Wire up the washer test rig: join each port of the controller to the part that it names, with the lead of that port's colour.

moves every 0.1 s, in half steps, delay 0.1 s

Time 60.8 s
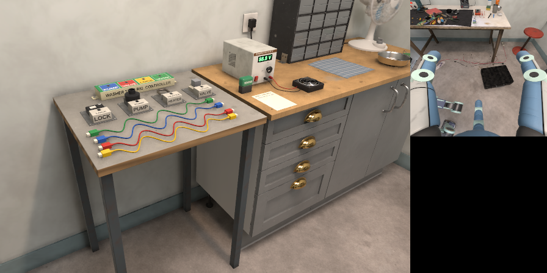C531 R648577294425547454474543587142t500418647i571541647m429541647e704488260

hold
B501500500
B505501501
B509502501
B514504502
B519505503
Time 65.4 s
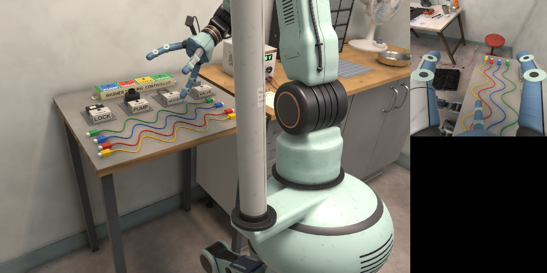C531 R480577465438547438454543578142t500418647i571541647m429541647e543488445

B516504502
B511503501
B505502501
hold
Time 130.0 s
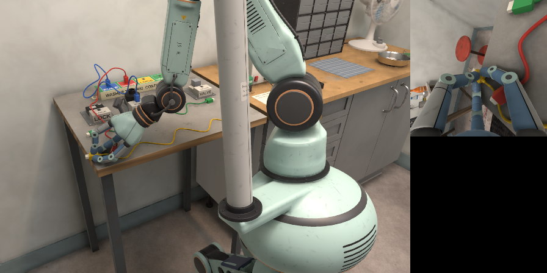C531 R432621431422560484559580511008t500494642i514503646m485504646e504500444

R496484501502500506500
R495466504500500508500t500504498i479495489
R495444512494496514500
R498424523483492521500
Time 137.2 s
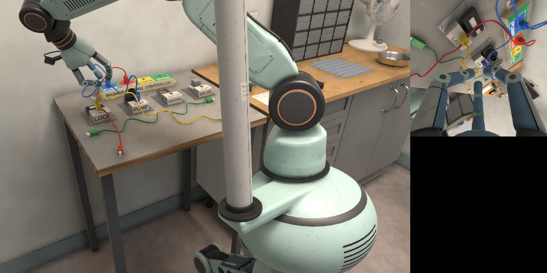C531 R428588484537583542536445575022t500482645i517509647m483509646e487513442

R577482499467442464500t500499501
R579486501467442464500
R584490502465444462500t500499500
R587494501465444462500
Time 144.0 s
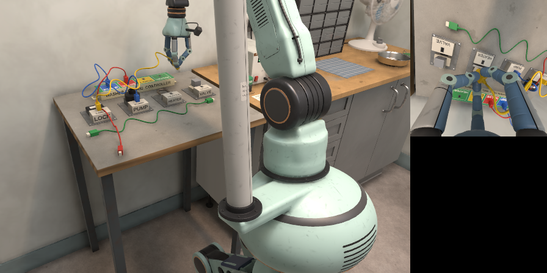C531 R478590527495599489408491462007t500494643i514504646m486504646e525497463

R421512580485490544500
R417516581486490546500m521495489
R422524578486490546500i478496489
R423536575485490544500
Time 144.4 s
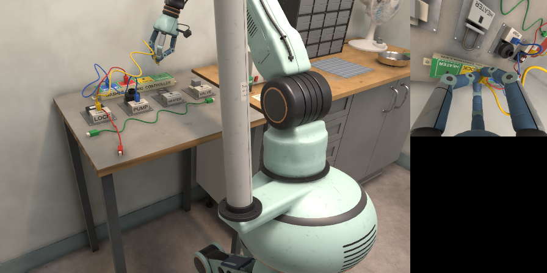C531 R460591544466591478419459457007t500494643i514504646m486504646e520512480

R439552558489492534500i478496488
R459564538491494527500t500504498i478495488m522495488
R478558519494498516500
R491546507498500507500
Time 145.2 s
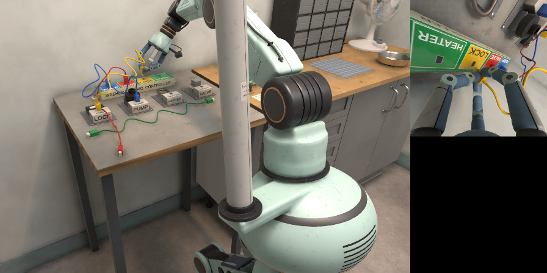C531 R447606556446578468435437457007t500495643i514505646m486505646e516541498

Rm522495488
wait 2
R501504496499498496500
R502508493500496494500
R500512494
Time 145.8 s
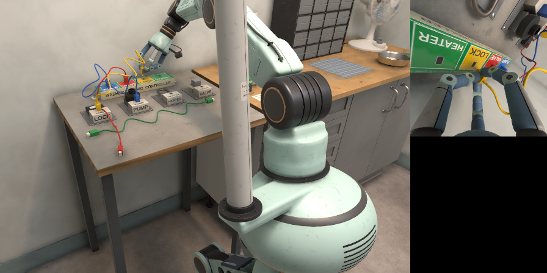C531 R448607555447578468434438457007t500495643i514505646m486505646e516541498

R499512498
R500512500i477496487
R500512500
R500510500t500502499m522496488
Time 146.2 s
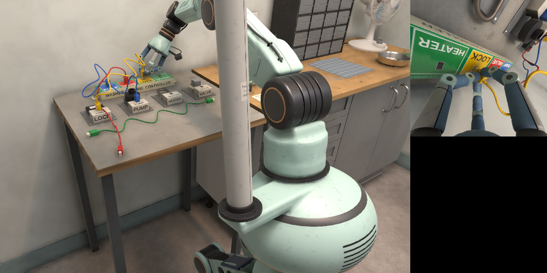C531 R448609555449579467434439456007t500495643i514505646m486505646e515542498

R500510500
R500512500
R499514498
R498514499499500498500
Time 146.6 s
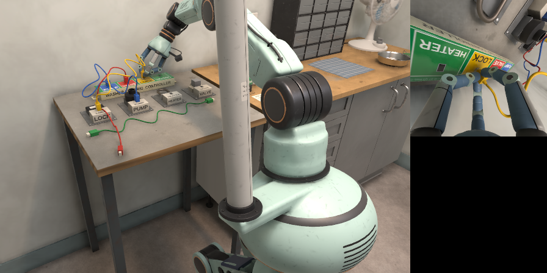C531 R448610555449579467434439456007t500495642i514506646m486505646e515542498

hold
Ri478494488
hold
Rm523495488
Rt500500501
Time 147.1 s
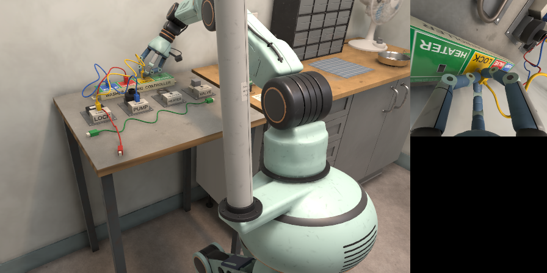C531 R448611555449579467434439456007t500496642i513506645m486506646e515542498

R499514498t500502499i475492484m527493484
R499516498t500504498i472490482m529491482
R498518499t500505497m530491481
R498522499t500504498m528492483
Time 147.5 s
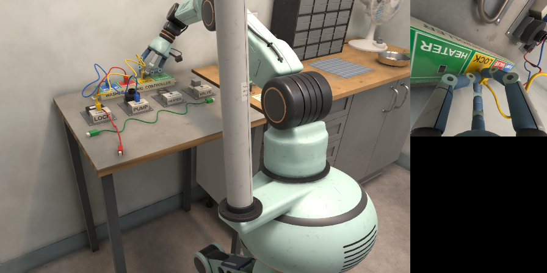C531 R448611555449579468434439456006t500496642i513506645m486506646e515542498

R498524499
R498526499t500507495i476488484m525487484
R497528497
R498522499
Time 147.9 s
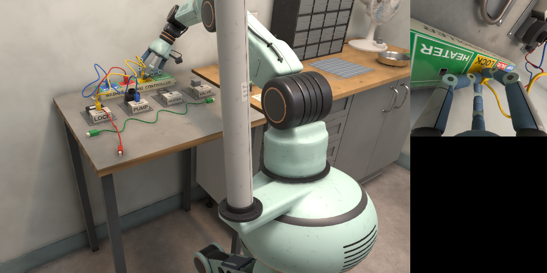C531 R448613555449579467434439456006t500498641i514506645m486506645e515543498

hold
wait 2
R498514499t500503498i487493493m513494493
R498510499t500500501i499500500m501500500
R498506499t500498500i502501500m498501500
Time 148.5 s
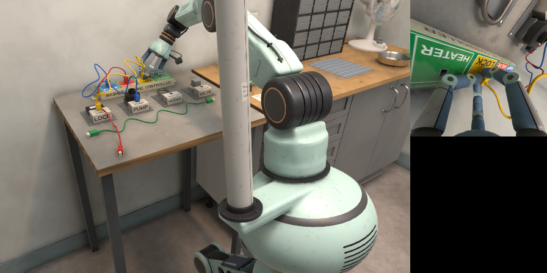C531 R448613555449579467434439456005t500498640i514506645m486505646e515543498

R498500499t500495500i503502500m497502500
R500484500
R507468504m498502500
R523448514505504503500i501501500m500501500
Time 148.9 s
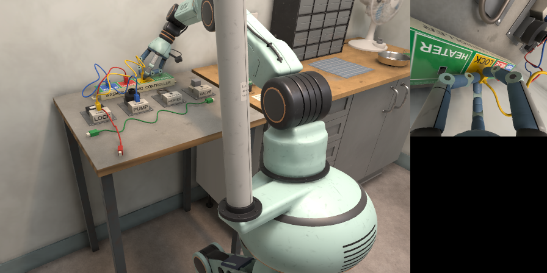C531 R448611555449580467434440456013t500494640i517508645m483507646e515543498

R534430519509510504500t500493503i499501500m500501500
R540410508506518498500t500490505i500501501m500502501
R538398487496524493500t500489505i500501501
R532404458482534486500t500492504i501501501
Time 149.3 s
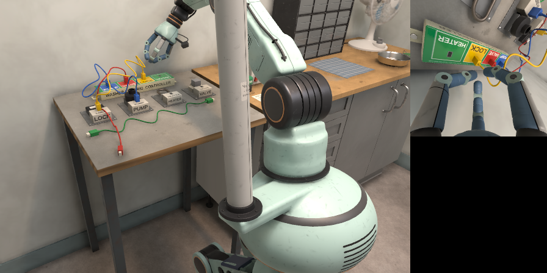C531 R455594557446581475429441461019t500486643i517509646m482509646e520531495

R526424430468542482500m500501500
R522446407458546474500t500497501i500501500
R520468393450548470500
R516484386450548468500
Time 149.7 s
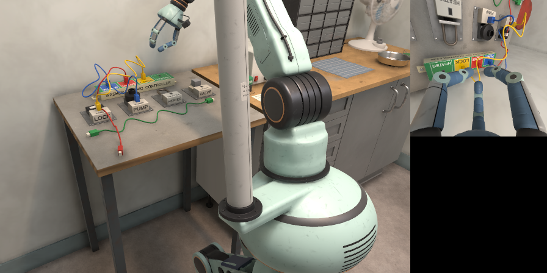C531 R461579541450582472415448500024t500480646i518510646m482510646e524512482

R515494384450548464500
R512500380452546462500
R507504384454542461500
R501508384455540459500
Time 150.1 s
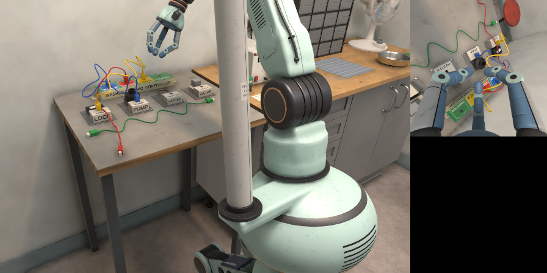C531 R464578515459581459413479545025t500480646i517510646m482510646e527500469

R492514384457538456500
R482520385460534453500
R473524387464530452500
R462530392470524450500
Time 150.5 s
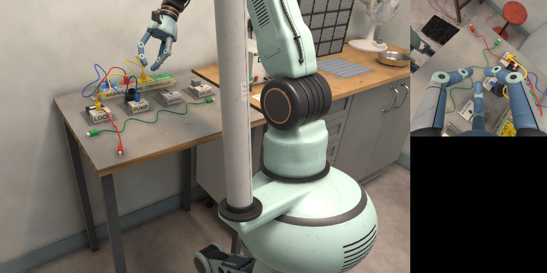C531 R462581490472578445430522568025t500480646i517510646m482510646e526496461

R451536399474520451500
R445540405479516454500
R441544406483514453500
R440550411487514454500
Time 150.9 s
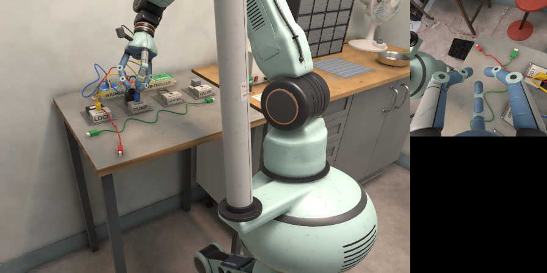C531 R452589468491574434454556569025t500480646i517510646m482510646e516499460

R444558418491514455500
R461568440493512460500
R482572464491510469500
R498560478492506479500
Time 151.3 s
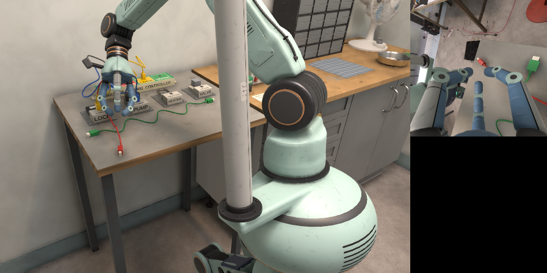C531 R443602453508570429481571568025t500480646i517510646m482510646e501509460

R508538485494500487500
R509522489
R505510495498500499500
R504504499
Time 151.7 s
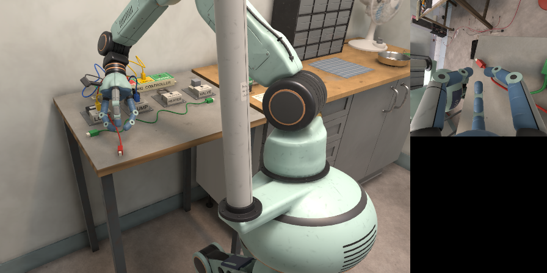C531 R444610449514566426488575565025t500480646i517510646m482510646e495515462

hold
hold
hold
R500508485
R502516470501498502500
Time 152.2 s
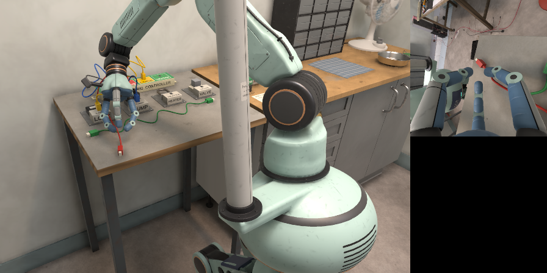C531 R444610449513565426489576564025t500480646i517510646m482510646e495515462

R507526457
R507532452502498499500
R507530459
R505522472
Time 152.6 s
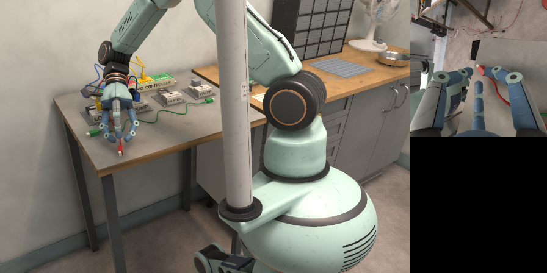C531 R445616441514566426487575565025t500480646i517510646m482510646e494515460

R498512486
R492502494
R489496499
R489492499
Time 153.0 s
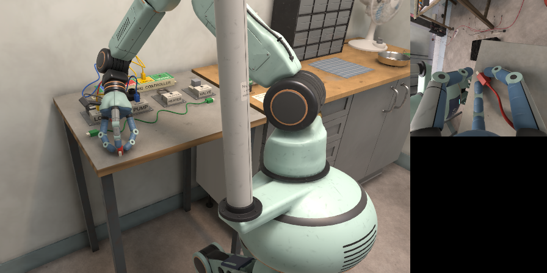C531 R445619437515566426487575565025t500480646i517510646m482510646e492516458

R489492497
R487492497
R487492499
R490492501
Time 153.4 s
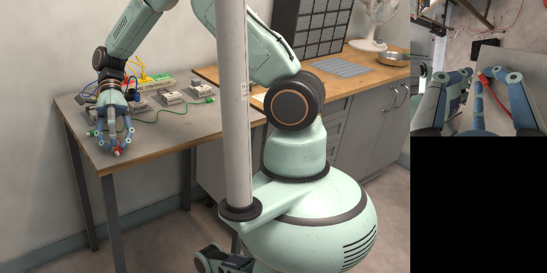C531 R443617436515566426487575565025t500480646i517510646m482510646e492516458

R494490514
R497490528
R498490536
R498490536
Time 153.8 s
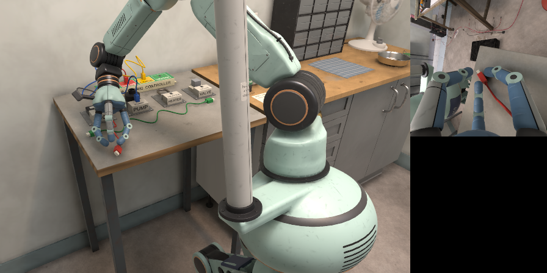C531 R441615440514566426487575565025t500480646i517510646m482510646e492516458

R499492527
R500496516
R500498506
hold
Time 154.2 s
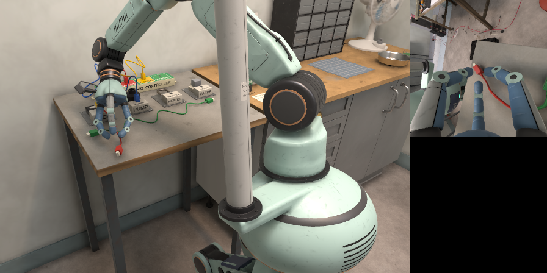C531 R441613446514566426487575565025t500480646i517510646m482510646e492517461

hold
hold
hold
hold
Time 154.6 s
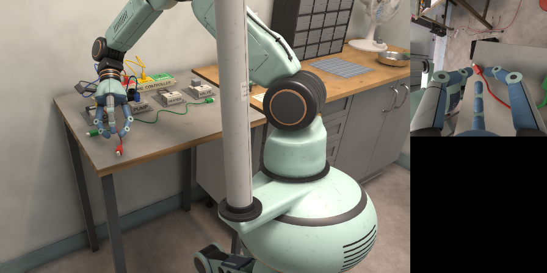C531 R441613446514566426487575565025t500480646i517510646m482510646e492517461

hold
R508502492500506500500
R517506479498512501500
R521512469498514501500
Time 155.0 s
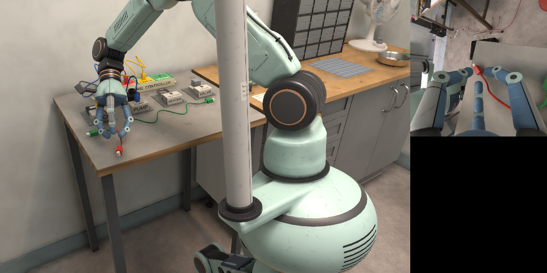C531 R441613445513566426488575565025t500480646i517510646m482510646e493517461

R520518467500512500500
R513518472
R506516478
R505510488
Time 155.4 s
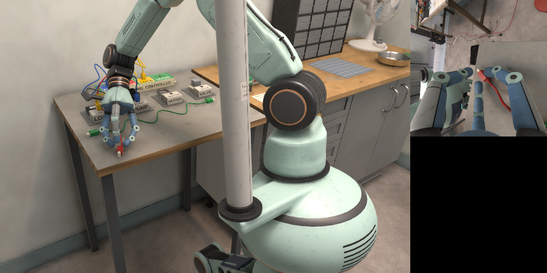C531 R445617438507566425494575565025t500480646i517510646m482510646e495513459

R506502498
R509496502
R511494501
R513494501
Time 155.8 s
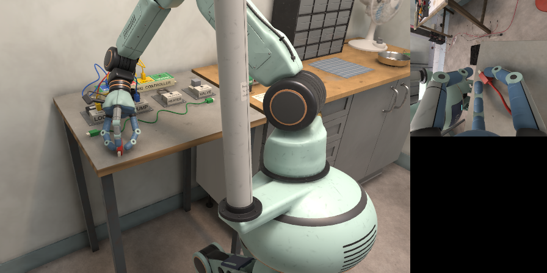C531 R446617437507566425494575565025t500480646i517510646m482510646e496513459

R513494503
R513496503
R513498501
R513498501
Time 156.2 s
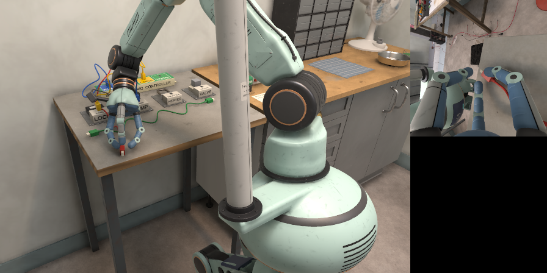C531 R449616437507566425494575566025t500480646i518510646m482510646e497511459

R511498501
R504492507
R498486515
R492486525
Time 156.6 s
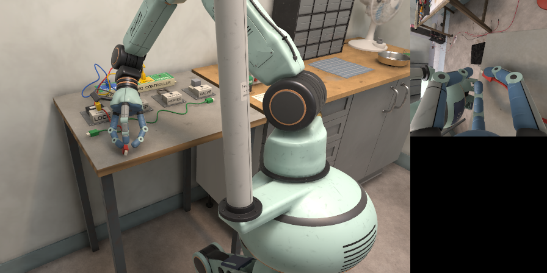C531 R451616438507566425494575565025t500480646i518510646m482510646e499510459

R488488532
R487492528
R489496522
R494500514
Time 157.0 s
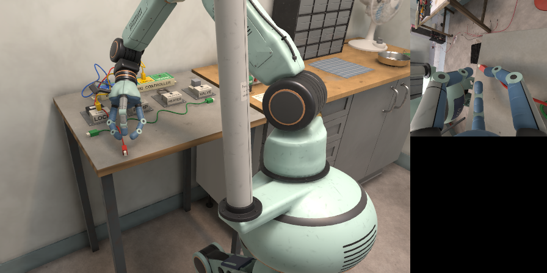C531 R449613444507566425494575565025t500480646i518510646m482510646e499511460

R496500509
hold
hold
hold
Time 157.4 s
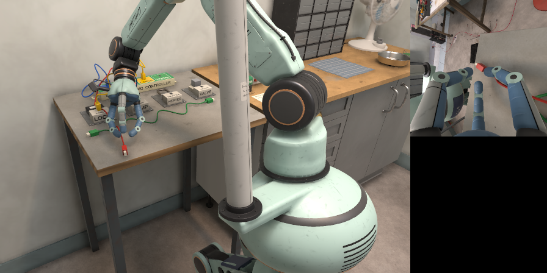C531 R448613446507566425494575565025t500480646i518510646m482510646e498512461

R493500490500492500500
R485500477500484500500
R481500468500478500500
R480502466500476500500
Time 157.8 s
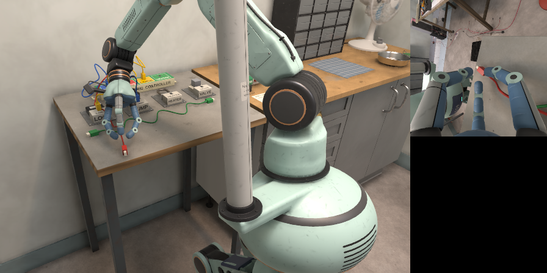C531 R446613443513566426488575565025t500480646i517510646m482510646e496513460

R488508470498482501500
R495512481498492501500
R499512490500498500500
R501510496
